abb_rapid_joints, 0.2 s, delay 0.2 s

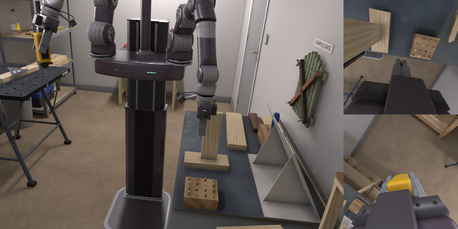R joints 15 -17 31 107 -16 40 38, 391 -321 1323, 28 -26 -92, -68 -73 0, 46. L joints 18 43 12 101 1 24 71, 446 315 1065, 1 0 -100, 100 0 1, 6. Torso joints 917. Base. Camera 1448 271 1572, -91 -7 -41, -10 99 6
T_ROB_R: MoveAbsJ [15.4,-16.8,30.7,106.7,-16.0,40.4,38.1], vmax, fine, tool0;
T_ROB_R: g_MoveTo 46.0;
T_ROB_L: MoveAbsJ [18.3,42.8,11.5,101.0,0.5,23.9,71.4], vmax, fine, tool0;
T_ROB_L: g_MoveTo 6.0;
Set_torso [916.8];
Set_base [0.0,0.0,0.0];

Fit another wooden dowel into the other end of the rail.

T_ROB_R: MoveAbsJ [15.4,-16.9,30.6,106.7,-15.9,40.5,38.0], vmax, fine, tool0;
T_ROB_R: g_MoveTo 36.3;
T_ROB_L: MoveAbsJ [25.6,24.2,11.6,116.5,-0.4,27.3,65.6], vmax, fine, tool0;
T_ROB_L: g_MoveTo 0.0;
